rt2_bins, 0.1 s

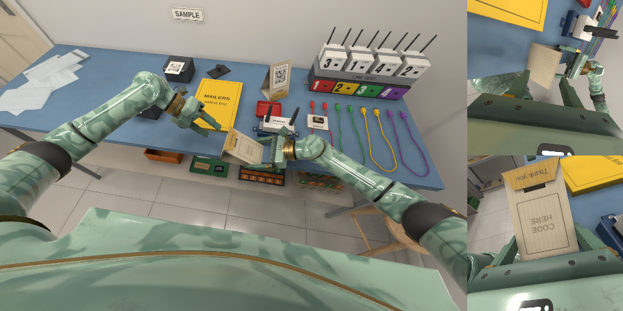R 454 -13 815, 6 86 -50, 100 -7 0, 103. L 467 146 909, -1 -71 -71, -1 -71 71, 60. Base. Camera 128 11 1364, 48 8 -87, 16 -99 0

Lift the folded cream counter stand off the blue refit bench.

0 128 128 135 128 128 128 21 134 135 131 128 128 142 116 128 128 128
